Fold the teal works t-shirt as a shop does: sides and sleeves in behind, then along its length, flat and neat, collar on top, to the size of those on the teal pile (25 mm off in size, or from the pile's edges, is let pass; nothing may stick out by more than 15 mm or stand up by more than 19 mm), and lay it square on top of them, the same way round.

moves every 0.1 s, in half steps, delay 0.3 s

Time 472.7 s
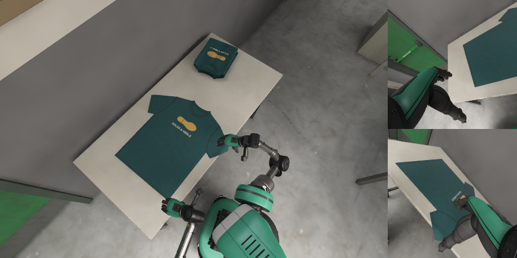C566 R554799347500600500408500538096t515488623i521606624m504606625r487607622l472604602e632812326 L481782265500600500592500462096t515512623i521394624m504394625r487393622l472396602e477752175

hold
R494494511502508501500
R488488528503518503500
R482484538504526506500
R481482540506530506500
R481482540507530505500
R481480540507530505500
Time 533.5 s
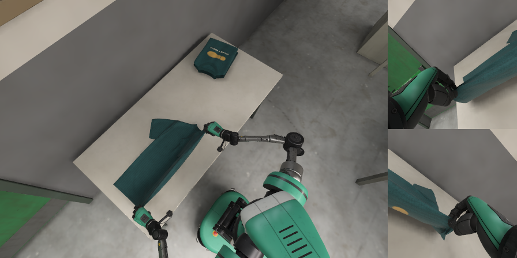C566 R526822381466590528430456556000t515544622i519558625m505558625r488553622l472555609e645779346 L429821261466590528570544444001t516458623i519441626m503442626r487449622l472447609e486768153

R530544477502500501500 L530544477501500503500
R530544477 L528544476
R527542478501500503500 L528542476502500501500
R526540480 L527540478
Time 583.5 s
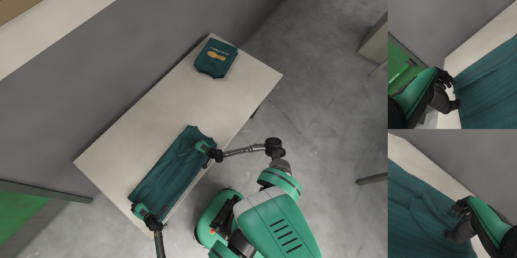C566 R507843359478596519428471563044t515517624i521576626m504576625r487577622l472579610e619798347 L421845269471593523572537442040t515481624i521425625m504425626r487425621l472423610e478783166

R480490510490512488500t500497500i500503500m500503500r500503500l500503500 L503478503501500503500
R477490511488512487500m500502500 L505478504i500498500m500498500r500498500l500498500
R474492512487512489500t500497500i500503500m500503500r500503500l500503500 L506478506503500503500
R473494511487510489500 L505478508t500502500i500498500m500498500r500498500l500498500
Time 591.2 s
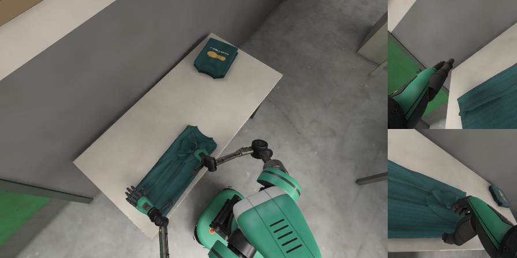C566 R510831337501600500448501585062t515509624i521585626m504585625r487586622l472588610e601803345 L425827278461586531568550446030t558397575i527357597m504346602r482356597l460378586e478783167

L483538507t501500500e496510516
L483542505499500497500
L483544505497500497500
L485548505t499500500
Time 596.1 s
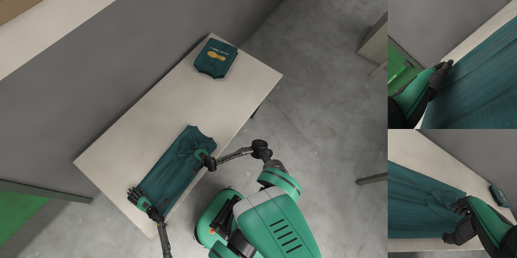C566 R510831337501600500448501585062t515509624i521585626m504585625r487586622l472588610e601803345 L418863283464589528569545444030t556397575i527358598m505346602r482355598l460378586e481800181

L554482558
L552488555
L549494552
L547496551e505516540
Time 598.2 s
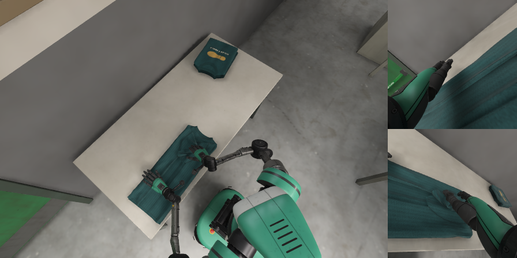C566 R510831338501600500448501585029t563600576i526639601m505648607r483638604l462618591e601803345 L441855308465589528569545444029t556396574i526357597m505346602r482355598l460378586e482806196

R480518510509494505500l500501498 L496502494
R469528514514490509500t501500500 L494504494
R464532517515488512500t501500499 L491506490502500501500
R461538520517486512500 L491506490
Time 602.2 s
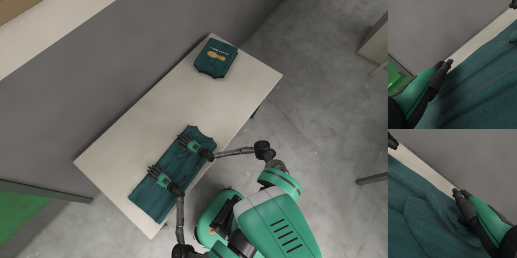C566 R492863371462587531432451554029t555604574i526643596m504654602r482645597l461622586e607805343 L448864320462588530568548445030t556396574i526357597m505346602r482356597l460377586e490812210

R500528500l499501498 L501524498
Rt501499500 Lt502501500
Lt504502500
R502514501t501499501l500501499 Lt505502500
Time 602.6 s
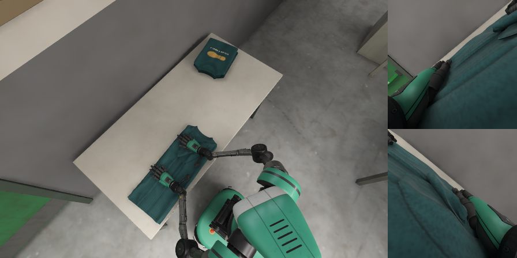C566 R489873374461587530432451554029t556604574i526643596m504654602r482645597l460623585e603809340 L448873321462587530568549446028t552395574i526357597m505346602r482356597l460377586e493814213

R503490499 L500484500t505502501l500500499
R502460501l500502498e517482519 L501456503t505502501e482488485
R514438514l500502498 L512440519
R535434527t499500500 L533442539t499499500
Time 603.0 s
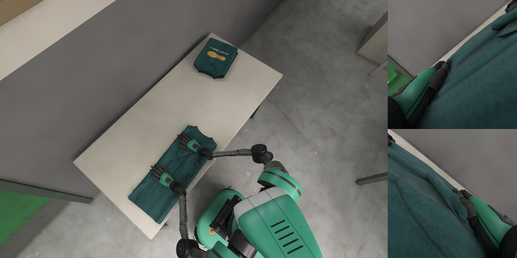C566 R490873373462588529431453555030t556604574i526643596m504654602r482645597l460622586e603808340 L448873321463588530569548445029t554395574i526357597m505346602r482356597l460377585e493814212

R553454542 L549462558t498499500l500500501
R559480549t499501499 L558482570
R557506548l500499500 L555506566t497499500e531502567
R548522543 L547520559t498499500e533498563
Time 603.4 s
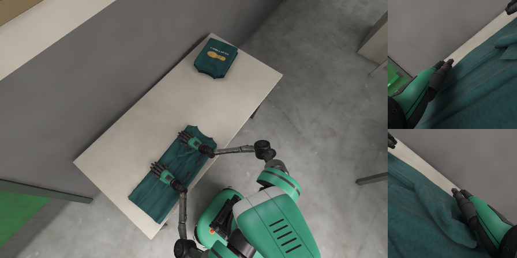C566 R494861378462587531432451554030t556603575i526643596m504654602r482645597l460624584e611801346 L453862326462587530568548445030t558397575i526357597m505346602r482356597l460377584e492813216

R521540535l500499501 L530538536t501500500
R492556527 L514552514t501500500
R483558513e461534479 L502552501t501500500
R490548505e473526482 L498540499t501500500
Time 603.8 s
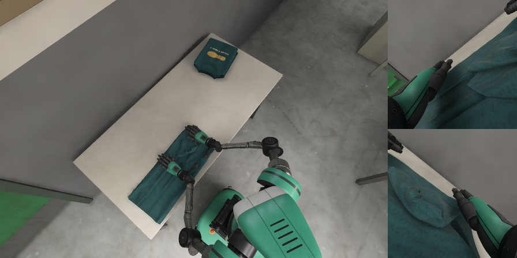C566 R505863387462587531432451554029t555604574i526643596m504654602r482645597l460623584e617800346 L463864340462588530568548445029t555396575i526357597m505346602r482356597l460377586e499813229

R498528499 L501522498t499500500
L501510498
Lt497499500
R500506500t500499501 L498508499t500500501
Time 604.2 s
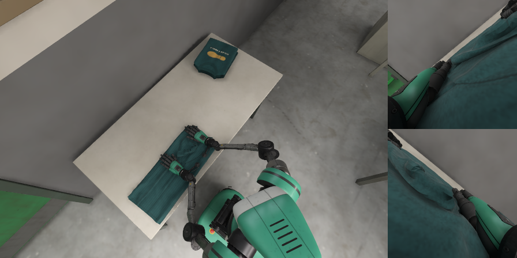C566 R503874390462587530432451554029t555604574i526643596m505654602r482645597l460623585e611805343 L464873341462587530568549446029t556396574i526357596m505346602r482356597l460377585e502814232

R500482500 L499484497t499500501i501500501
R502450501t501499501 L499456497t502501501
R508424496 L505430493t501501500
R516418485 L516418486i500500499e471494468
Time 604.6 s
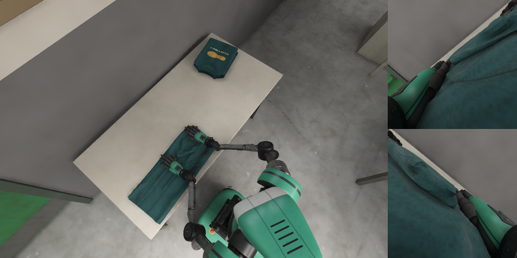C566 R503873390462588530432452555029t555604574i526643596m505654602r482645597l460623585e612804344 L464873340463588530569548445029t555396574i526357596m505346602r482356597l460377585e502814231

R514444484 L516442486i500499498
R506476494 L506476496t498499500i500499499
L500498500i499500500
Lt498499500
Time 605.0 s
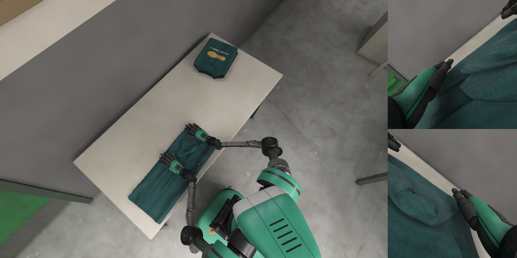C566 R505859388462587531432451554030t556604575i526643596m505654602r482645597l460623585e619796349 L466859339462587530568549445031t558397574i527357597m505346602r482355597l460377585e497813225

R500500500 Lt501500500i500501501
R503500486498500499500 L496504494t501500500
R506504472497500497500 L490510488499502497500
R508506460 L481510481t499500500
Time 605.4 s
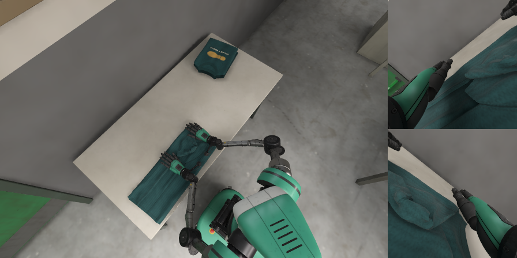C566 R505858388462587531432451554030t556604575i526643596m505654602r482645597l460623585e619796349 L466858338462588530568548445029t555396574i526356597m505346602r482355597l460377585e497813225

R509502452e511496500 L479504475t501500500
R509498446 L474498472t499500500
R509494439 L471496468
R511496434498500499500 L467496467
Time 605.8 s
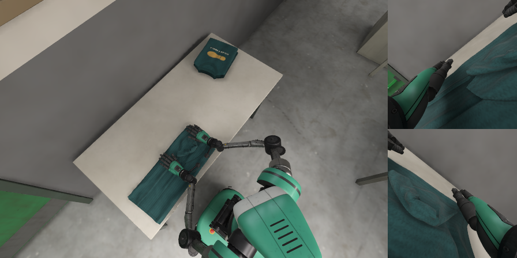C566 R507859382463588529431453555030t556604575i526643596m505654602r482645597l460623585e621796348 L464860335463588530568547444030t556396574i527356597m505346602r482355597l460377585e495813222

R511496434 L468498465
R511502428 L464502464
R513506422 L461508460
R513512424 L463510461e482492468
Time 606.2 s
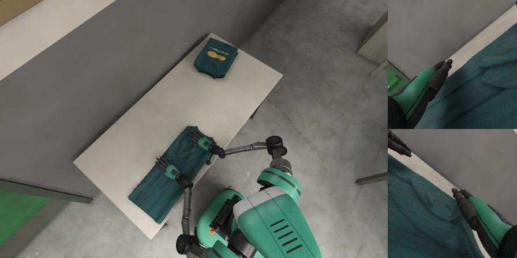C566 R509858369463588529431453555030t556604575i526643596m505654602r482645597l460623585e624796347 L457859329463588530568547444030t555396574i527356597m505346602r482355597l460377585e492813215

R509516433 L468514465
R505522455 L478520477
R504526478 L490528488
R503536492e490512492 L497538497498500499500
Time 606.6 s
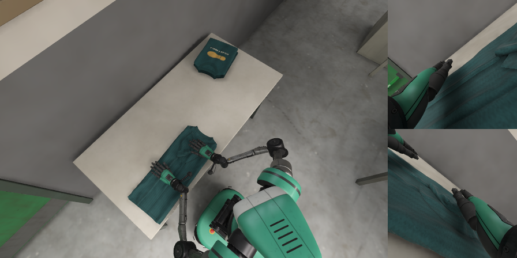C566 R512860353463588529431453555030t556604575i526643596m505654602r482645597l460623585e625800344 L450861321463588530568547445030t555396574i527356597m505346602r482355597l460377585e489812208

R501546498e488514491 L500544500
R500534500 L502534501
R500514500
hold
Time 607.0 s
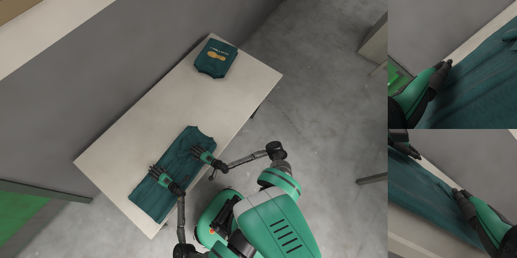C566 R512866349463588529431453555030t556604575i526643596m505654602r482645597l460623585e624804342 L448867318464588529569547444030t555396574i527356597m505346602r482355597l460377585e490813209

hold
hold
R500502500 L500500500
R500506500 L500506500
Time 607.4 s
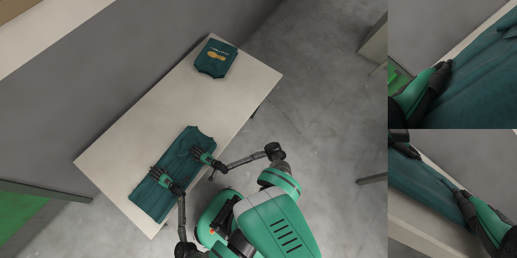C566 R512869349463588529431453555030t556604575i526643596m505654602r482645597l460623585e623804341 L448871318464588529569547444030t555396574i527356597m505346602r482355597l460377585e491813209

R501510498 L500512500
R501512498 L500514500
R500514500 L498512499
R500514500 L500512500
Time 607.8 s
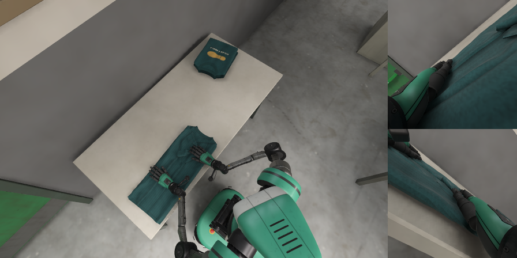C566 R512871349463588529431453555030t556604575i526643596m505654602r482645597l460623585e623805341 L448872318464588529569547444030t555396574i527356597m505346602r482355597l460377585e492814209

R500514500 L501516498
R500512500 L501516498
R499512502i501500501 Lt501500501
Ri501499502m500499501r501498502 L499516497
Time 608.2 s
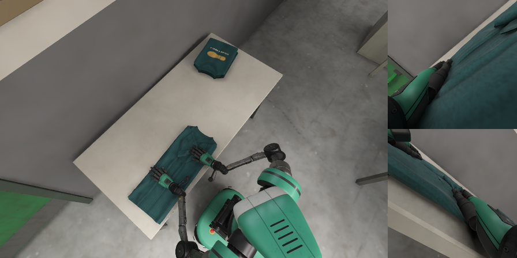C566 R512873349463588529431453555030t556604575i526644596m504654601r482646596l460623585e623806340 L448873319463588530568547445029t555396574i527356597m505346602r482355597l460377585e492814210

R500510500m500499502r501498503 L499516497
R500512500t499501500i500498503m500498502r501497504 Lt501501502
R499514502i500498503m500498503 L499516497t500501502
Ri500497504 Lt499501502i499501501
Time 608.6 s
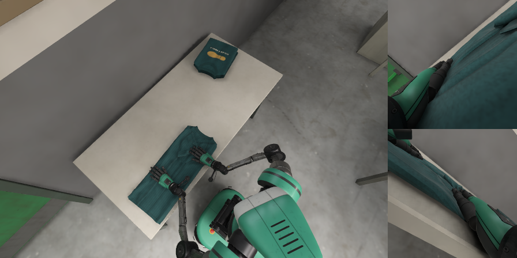C566 R512873349462588530432452555031t556604575i527645595m504655600r482647595l460623585e623806339 L448873319464588530569547445030t557396573i527356596m505346602r482355597l460377585e493814210

R499514502t501500500i500498503m500497503r500496505 Lt501502502
Rt501500500i500499502
Rr501495505 Lt500501502i500501501
R501516503t499500500r501495505 L500518500
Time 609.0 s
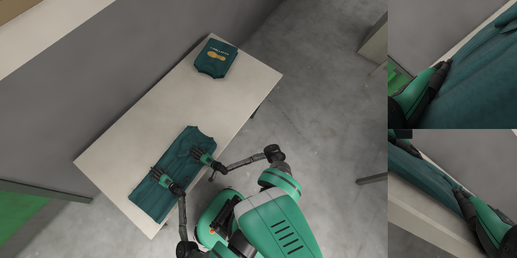C566 R512874349462587530432451555030t555604574i527645596m504654601r482646596l460623585e622807339 L448873318464588530569547445029t555396574i527356596m505346602r482355597l460377585e492814210

Rt501499500i500498502 Lt500501502l500501501
Rt500499500i500497503 L499518497i500501501
R500516500i499496503r500495506 Ll501502501
Rm499497503 Lt500502502
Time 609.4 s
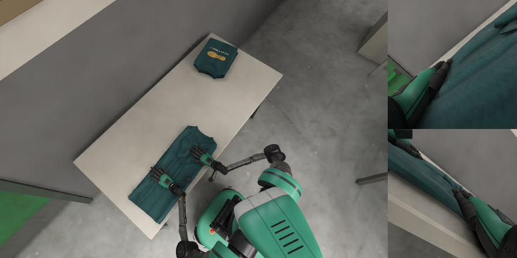C566 R512874349461587530432451555030t555604574i527645596m505654601r483646596l460623585e622807339 L448873319464588530569547445029t555396574i527356597m505346602r482355597l460377585e493814210

Rt501500501i499496503
Rt500500501i499497504
R501514498498502495500t501500501i499496505r500494506 L499516497t502502503
R500496500m500498503r501494506 L499500497l500501502
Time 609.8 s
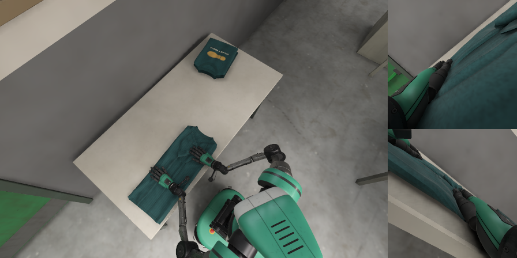C566 R512874349461587530432451555029t555604574i527643596m504653602r482646597l460623585e622807339 L448873319464588530569547445029t554396574i527357597m505346602r482355597l461378584e493814210

R498476499496500492500i500497504 L498480495
R492458497 L494464494497498501500t501501501
R487450495m501500500 L491454488
R480454491i500502498m500502498r500502498 L486456480t499499498i500499499l499499499
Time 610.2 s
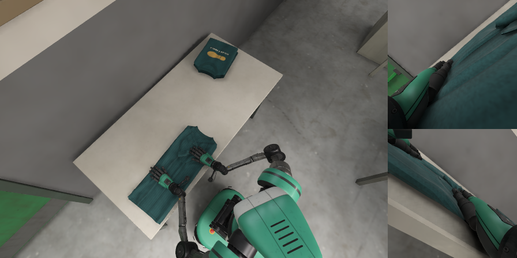C566 R512871349464588530431453555028t556604575i526641599m504652604r482643600l460623585e623806340 L448872318464589530569547444031t556397576i527357597m505346602r482355597l461378586e492814209

R471466487501500498500i500503497r500504496 L477466470
R457476484r500504496 L468478459t499499498
R445486480r500503497e451518495 L460488447t500499499e477478451
R440502478 L456500439e480478450
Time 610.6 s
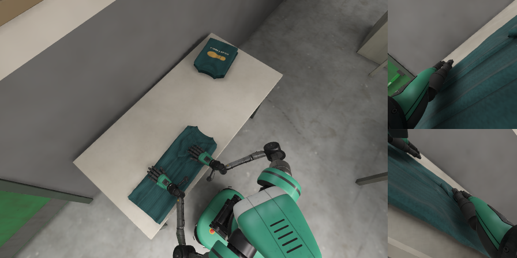C566 R508862347465589529431454556029t556604575i526642598m504653603r483642600l460623585e621805341 L445863314463588529569547445030t555397575i527357597m505346602r482355597l460378586e488812203

R442516479 L456514439
R457526483 L469526457
R476532489 L482532474
R493542495 L495540492t501500500
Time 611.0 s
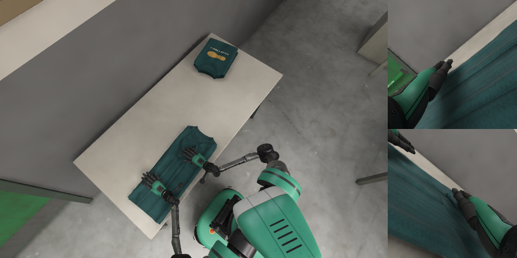C566 R496863343466589529430455556030t556604575i526644597m504653602r482645597l460623585e610810339 L436863302463588529569547444030t556396574i527356597m505346602r482355597l460377585e485808193

R501546498 L501546498
R502532501 L503534499
Lt497499500
Lt496499500
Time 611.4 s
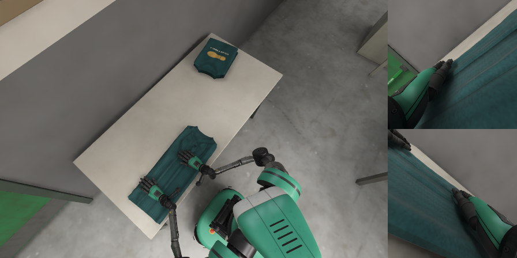C566 R493872341465589529430455556030t556604575i526644597m504653602r482645597l460623585e606813335 L434872299463589529569547444030t557396574i527356597m505346602r482355597l460377585e487810193

hold
Ri501500500 Lt501501500
Rr500499501 Lt502501500
Ri501500499 Lt503501500
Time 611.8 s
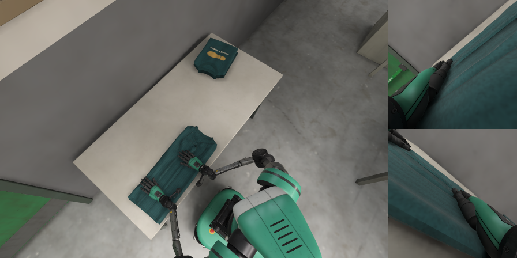C566 R493872341465589529430454555030t556604575i526644597m504654602r483645597l460623585e606814334 L434872299463588529569547445029t553395574i527356596m505346602r482355597l460377585e488811194

R500504500 L500506500r500500501
R500508500i500499500 L500510500
R500510500 L500514500
R500510500 L500514500
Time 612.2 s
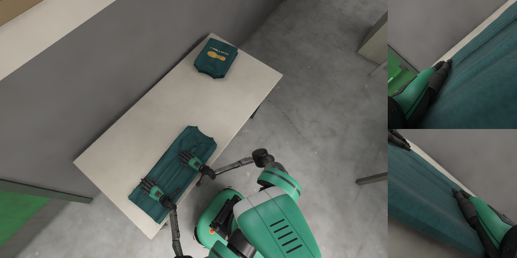C566 R493872341465589529430454555030t556604575i527644596m504654602r483645597l460623585e606814334 L433873299463588529569547445030t555396574i527356596m505346602r482355597l460377585e488811194

R500512500i499500501r499499501 L500514500t501501501
R500512500i499499502l500499501 L500516500i500501501
R500512500m501498501r499498502 Lt501501502
R500512500t500500499r500497503 Lr500501501
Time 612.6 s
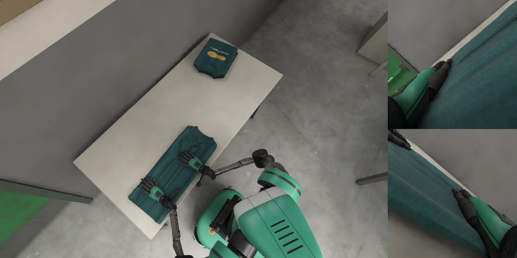C566 R493873341465589530431454555031t556604575i527644595m504655601r483646596l460624584e606814334 L433873299463588530569547445029t555396573i527356596m505346602r482355597l460377585e488811194

R500514500 Ll501500500
Ri500498503m500498502r500497504 L498518499
R501514498m500498503l500498502 Lt501502502
R501516498
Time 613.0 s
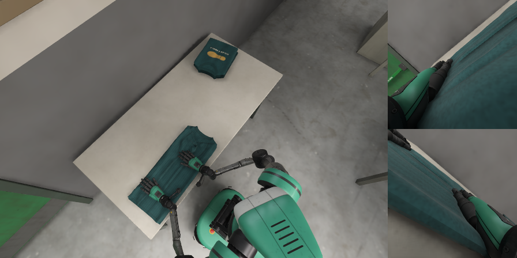C566 R493874341464588530431453555030t554604574i527644596m505654600r483646596l460624584e606814333 L434873299463588530569547445029t556396574i527356596m505346602r482355597l460377585e489811194

Rt502499501i500499501m500497503r499496504
Rm500497503r499496505 Li500501501r500501501
Rm500497503 Ll499500500
R500516500497502497500i500500499l500498502 L501516498
Ri500500499r500496505 Ll499500501
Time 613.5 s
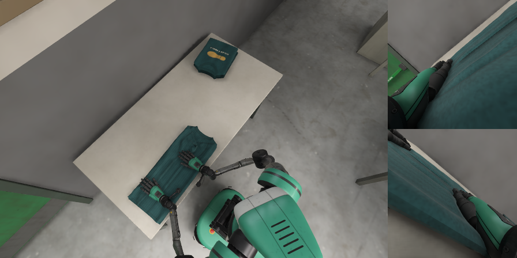C566 R493874341464588530431453555030t555604574i527644597m504654601r482646596l460623585e606814333 L433873299463588530569547445029t555396574i527356596m505346602r482355597l461377585e489811194

R502518501i500500499m500498503 L500518500
Ri500500499r500496504 Lt501502502
Ri500500498m500498504r499497502l500499502 Ll500500499
Ri500500497 Lt501502502l500499499
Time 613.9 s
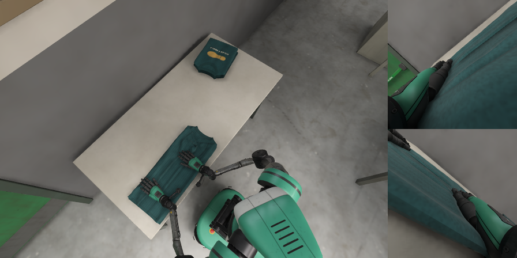C566 R493873341464588530431453555030t556604574i527644597m504653601r482646597l460623585e606815333 L433873299463588530569547445029t556396574i527357597m505346602r482355597l460377585e488811194

Ri500501496r499497502 Lt500501502l500500499
Ri501502495m501498502r499497502 Lt499501502l500501501
R502510501495500496500i500500498m501497503r499497501 L501512498t498500502r500501502
R502494501i500499501r499498500 L501496498496500501500t498500502i500501502
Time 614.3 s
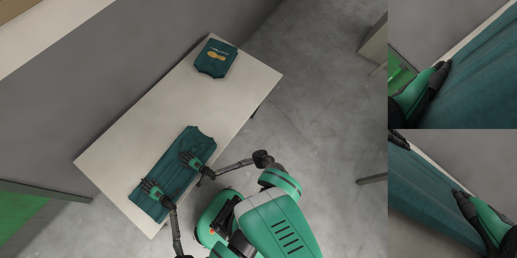C566 R493873341464588531431452555030t556604575i527644596m504654602r482645597l460623585e606815333 L433873299463588530569547445030t555396574i527357597m505346602r483355597l460376584e489811194

R501474503495500496500t500501500i500497505m500497502r499499498 L501478498t497500502
R501456503r500499500 L501462496497500501500r500500499
R503446503496500499500m499500500l499500500 L502454494t500499500i500500499r500498497
R506452502t499500500i500500501m500502498r501501501l500501499 L503458492t503500499r500498498
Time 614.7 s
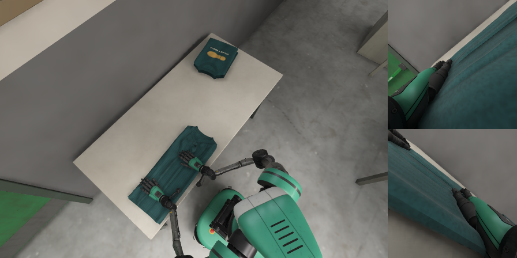C566 R493872341465589530431454555030t556603575i527644593m505652603r482644597l460622586e607814334 L434872299464589529569546445029t554396575i527357597m505346602r482355598l460377585e488810193

R509462505t498501500m500502498 L502466490t504500498
R515472512m500502498e517480519 L500474487t502500499i500499499
R523476519l500501499 L502478484t500500499r500498498
R533478527t501500500 L499480478t501500500r500499499
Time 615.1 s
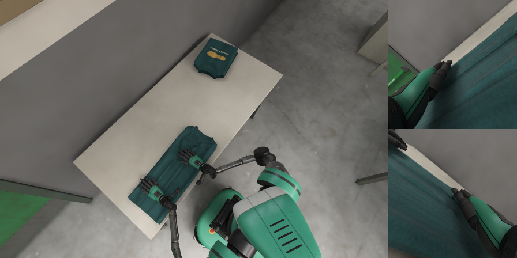C566 R494862342466590528430456556029t557603574i527643597m504652603r482645597l460623586e609811337 L434864297463589528569547444029t554396575i527357597m505346602r483355598l460377585e485807189

R542480532t501500500l500500499 L499482474498500499500r500499499
R549482541l500499500 L498484471t501500500
R556486546t501499500 L496488469e491480471
R560488551 L496490469
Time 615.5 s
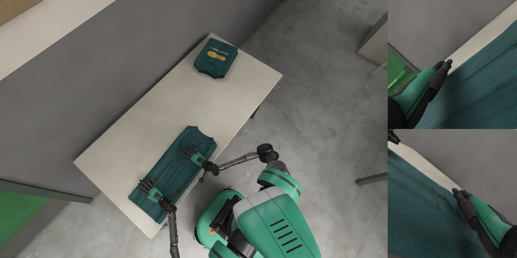C566 R500857346466590528430456556030t556604574i527643597m505654601r482645597l460624585e616806342 L434859293463589528569546444029t555396574i527357597m505346602r483354596l460377585e484804184

R562490552t499500500 L495492466t501500500
R563494550e551444516 L497494467
R560496547 L496496469
R554498545 L495498473t499500500
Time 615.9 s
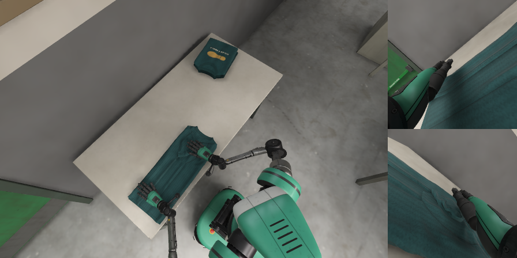C566 R512854356466590528430456556030t557603574i527643597m504654602r483645597l460623585e628796346 L433856287463589528569546444030t556396574i527357597m505346602r482353596l460377585e483801178

R543500535 L497500478t498499500
R521500518500500500500
R504500506 Lt499500500
hold
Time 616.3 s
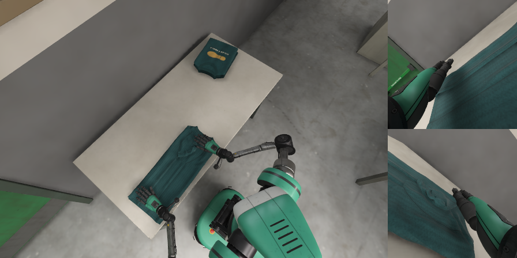C566 R524853366466590528430456556030t555604574i527643597m504654602r482645597l460623585e636786348 L432856280463589528569546444030t558397574i527357597m505346602r482353596l460377585e484798173

R500500500
Lt500499500 B497500500
B487500500
B471500500
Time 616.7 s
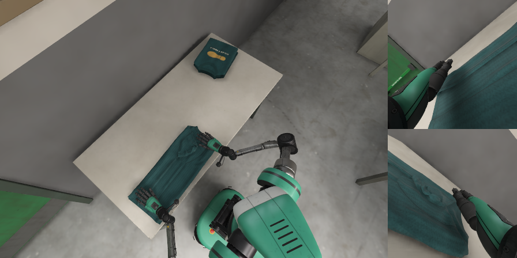C566 R525853368466590528430456556030t555604574i527643597m504654602r483645597l460623585e637786348 L432856280463589528569546444030t556396574i527357597m505346602r482353596l460377585e484798173

B457500499
B449500499
B450500499
B459500500
